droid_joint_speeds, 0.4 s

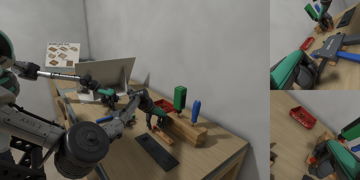R joints 52 31 -59 79 31 -61 45, 610 -149 42, 0 0 -100, 100 1 0, 36, tips 15 21 124, 21 72 125, 4 72 125, -13 73 121, -28 75 109. L joints 32 50 -50 102 51 -33 4, 517 132 41, 21 -16 -96, -76 59 -27, 0, tips 21 -44 80, 17 -50 125, 7 -43 74, -10 -40 66, -23 -38 59. Torso joints 340. Base. Camera 190 -629 508, 49 77 -40, 84 -53 0

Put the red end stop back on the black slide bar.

[0.00, 0.00, 0.00, 0.00, 0.00, 0.00, 0.00, 0.76, 0.000, 0.014, 0.000, 0.000, -0.014, 0.000, 0.000, -0.018, 0.000, 0.000, -0.018, 0.000, 0.000, -0.017, 0.000, 0.00, 0.00, 0.00, 0.00, 0.00, 0.00, 0.00, 1.00, 0.000, 0.000, 0.000, 0.000, -0.003, 0.000, 0.000, 0.000, 0.000, 0.000, 0.000, 0.000, 0.000, 0.000, 0.000, 0.000, 0.000, 0.000, 0.000]
